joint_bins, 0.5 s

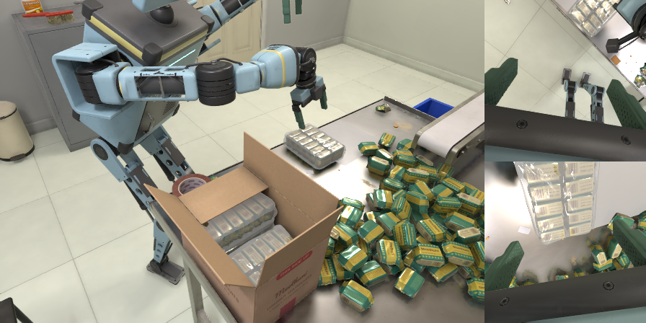R joints 123 -8 -96 61 86 -73 94, 585 132 171, 27 16 -95, 36 90 25, 110. L joints 153 49 -83 100 -66 113 -124, 443 267 445, 15 0 -99, 0 -100 0, 110. Torso joints 399. Camera 776 -861 751, -33 71 -62, 91 42 0

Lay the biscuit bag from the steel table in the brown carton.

104 112 111 102 113 155 116 255 128 128 128 128 128 128 128 255 128
